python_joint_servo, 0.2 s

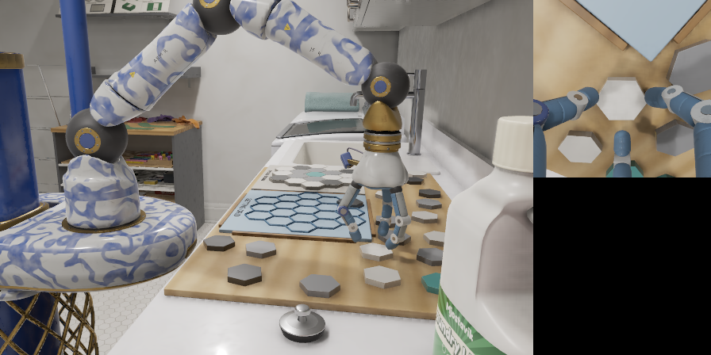R joints -11 40 -23 84 17 59 -24, 591 -42 49, 1 0 -100, 99 14 1, 50, tips 0 -33 146, 28 17 146, -29 17 147. Torso joints 586. Base. Camera 526 -784 328, -16 96 -24, 99 17 0
arm.servo_j([-0.189, 0.702, -0.405, 1.460, 0.300, 1.032, -0.421])
arm.gripper.move(0.050)
arm.move_thumb(0.000, -0.033, 0.146)
arm.move_index(0.028, 0.017, 0.146)
arm.move_middle(-0.029, 0.017, 0.147)
torso.move(0.586)
base.move(0.000, 0.000, 0.000)

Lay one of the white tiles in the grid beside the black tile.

arm.servo_j([-0.180, 0.713, -0.400, 1.461, 0.306, 1.022, -0.425])
arm.gripper.move(0.051)
arm.move_thumb(0.000, -0.034, 0.147)
arm.move_index(0.029, 0.017, 0.147)
arm.move_middle(-0.030, 0.017, 0.147)
base.move(0.000, 0.000, 0.001)
